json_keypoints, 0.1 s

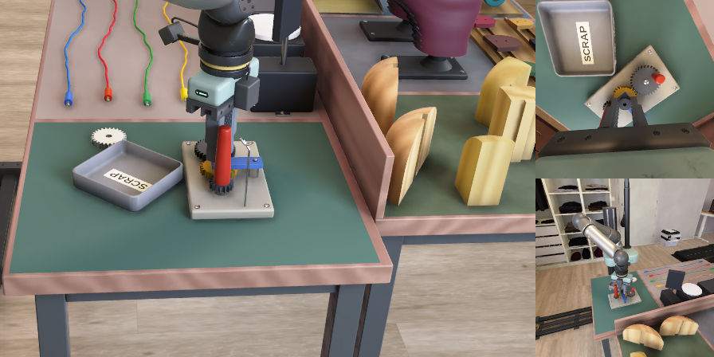R 556 -71 59, 0 0 -100, 58 81 0, 20. Camera 426 -1066 642, 17 83 -53, 99 -15 8
{"arm": {"points": [556.1, -71.3, 179.3, 544.4, -87.4, 59.3, 567.8, -54.5, 59.3]}}

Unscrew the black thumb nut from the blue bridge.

{"arm": {"points": [556.7, -69.8, 181.2, 540.9, -93.1, 61.3, 573.1, -48.0, 61.2]}}
